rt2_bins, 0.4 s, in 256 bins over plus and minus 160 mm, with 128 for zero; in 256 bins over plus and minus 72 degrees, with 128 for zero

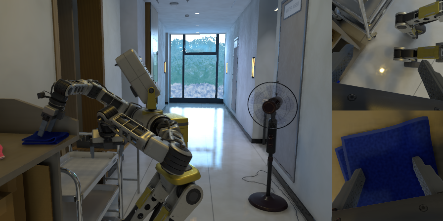R 532 -14 1043, 39 -18 -91, -42 -91 0, 73. L 309 190 974, -7 -54 -84, -99 14 -1, 99. Base. Camera 513 1248 1312, -40 -91 -15, -92 40 0

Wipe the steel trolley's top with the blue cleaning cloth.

0 129 128 111 128 128 128 86 128 128 128 128 128 128 26 128 128 128
